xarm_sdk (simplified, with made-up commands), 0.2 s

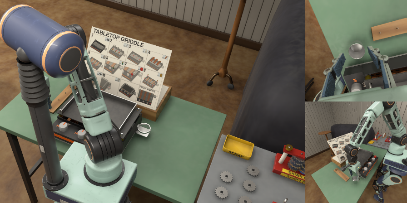R 265 433 90, 0 -1 -100, 100 -4 0, 72. Base. Camera -592 -338 1241, 69 20 -70, 35 -93 8
arm.set_servo_cartesian([264.7, 432.7, 90.0, -179.9, 0.4, 87.5])
arm.set_gripper_position(442)
base.move(0.0, 0.0, 0.0)

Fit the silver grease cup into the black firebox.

arm.set_servo_cartesian([264.8, 433.3, 68.7, -180.0, 0.3, 87.5])
base.move(-0.1, 0.1, 0.0)
